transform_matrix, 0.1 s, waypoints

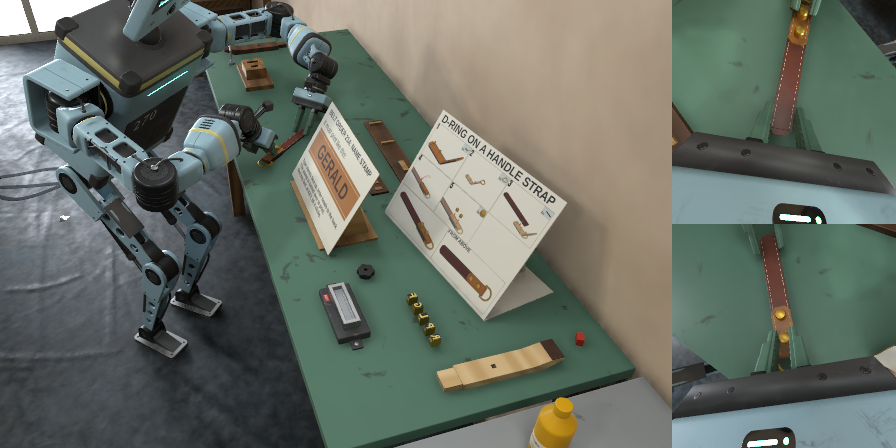R 418 106 33, 5 61 -79, 100 -8 1, 15. L 431 267 17, -5 -64 -76, -100 8 0, 29. Base. Camera 1265 -1156 967, -35 70 -63, 89 45 0
right matrix: 0.056 0.997 0.052 0.418 0.788 -0.076 0.611 0.106 0.613 0.006 -0.790 0.033; gripper: 0.015
left matrix: -0.060 -0.997 -0.047 0.431 -0.762 0.076 -0.643 0.267 0.644 -0.003 -0.765 0.017; gripper: 0.029
base: 0.000 0.000 0.000

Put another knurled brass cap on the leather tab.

right matrix: 0.061 0.997 0.054 0.418 0.784 -0.081 0.615 0.106 0.618 0.004 -0.787 0.033; gripper: 0.024
left matrix: -0.065 -0.997 -0.046 0.432 -0.760 0.079 -0.645 0.267 0.646 -0.007 -0.763 0.017; gripper: 0.000
base: 0.000 0.000 -0.001
